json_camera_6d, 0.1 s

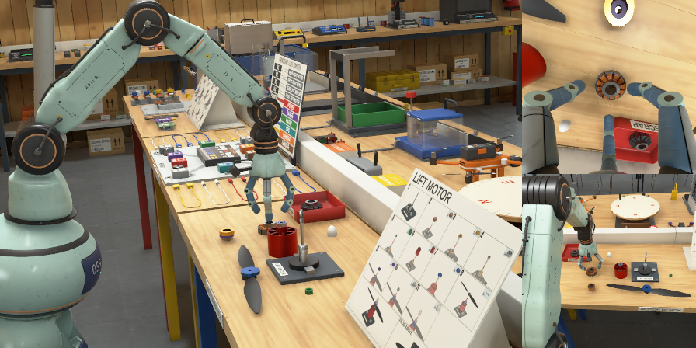R 22 89 2081, 6 97 25, 6 -25 97, 67, tips 0 -47 146, 33 19 146, -34 19 146. Base. Camera 662, -6 -97 -25
{"arm": {"position": [0.022, 0.089, 2.081], "rotation": [-0.996, 0.041, 0.077, 0.065, -0.252, 0.965], "gripper": 0.067, "thumb": [0.000, -0.047, 0.146], "index": [0.033, 0.019, 0.146], "middle": [-0.034, 0.019, 0.146]}, "base": [0.000, 0.000, 0.000]}

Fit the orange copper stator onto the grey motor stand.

{"arm": {"position": [0.022, 0.096, 2.083], "rotation": [-0.996, 0.040, 0.077, 0.065, -0.246, 0.967], "gripper": 0.075, "thumb": [0.000, -0.045, 0.146], "index": [0.040, 0.023, 0.147], "middle": [-0.040, 0.023, 0.146]}, "base": [0.000, 0.000, 0.000]}
